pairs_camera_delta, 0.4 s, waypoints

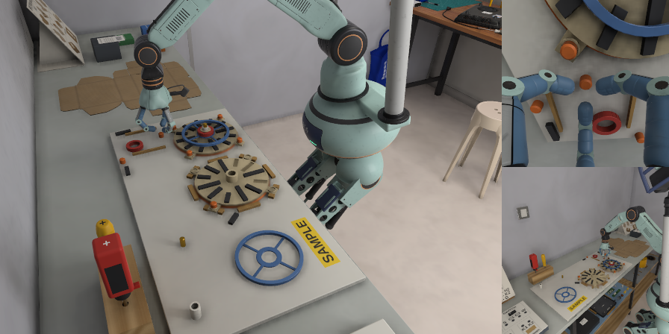R -282 -116 1223, 0 80 60, -19 59 -79, 27, tips 0 -22 132, 18 10 132, -18 11 132. Base. Camera 678, 0 -80 -60

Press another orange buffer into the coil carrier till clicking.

position x=+0 y=+16 z=+12 rotation rx=+0.0 ry=-0.1 rz=+0.1 grip=-1 thumb thumb_x=+0 thumb_y=+1 thumb_z=-1 index index_x=-1 index_y=+0 index_z=+0 middle middle_x=+0 middle_y=+0 middle_z=+0 | base forward=+0 left=+0 turn_left=+0.0
